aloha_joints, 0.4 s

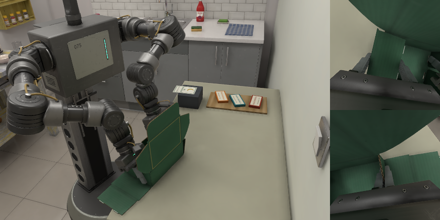R joints 89 31 -109 104 -58 -32 -26, 601 -207 21, 50 3 -87, 5 -100 0, 2. L joints 101 -8 -116 90 -67 -12 12, 555 -27 65, 41 1 -91, 6 -100 2, 74. Torso joints 744. Base. Camera 1109 -655 734, -56 64 -53, 77 63 -5
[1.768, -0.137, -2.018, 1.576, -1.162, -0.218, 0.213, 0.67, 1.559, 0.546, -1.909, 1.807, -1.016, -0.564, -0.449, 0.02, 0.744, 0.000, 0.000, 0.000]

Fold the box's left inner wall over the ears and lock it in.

[1.728, -0.168, -2.090, 1.537, -1.163, -0.358, 0.266, 0.49, 1.535, 0.551, -1.923, 1.817, -0.963, -0.621, -0.500, 0.00, 0.743, 0.000, 0.000, 0.000]
